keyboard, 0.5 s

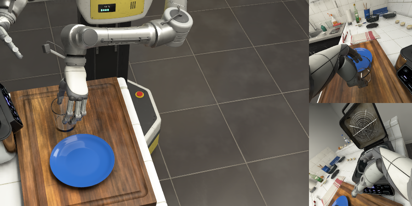R -379 1036 1045, 44 34 -83, -89 2 -46, 104, tips 9 -10 133, 25 112 135, 7 113 135, -11 113 131. L -182 1150 955, -33 93 -16, -46 -1 89, 69, tips 12 -8 134, 25 -91 135, 7 -94 135, -11 -89 131. Camera 1288, 7 75 66, 100 -9 0

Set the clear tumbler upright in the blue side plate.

L> d52 f7 s95 q7 x15 index 0 -1 0
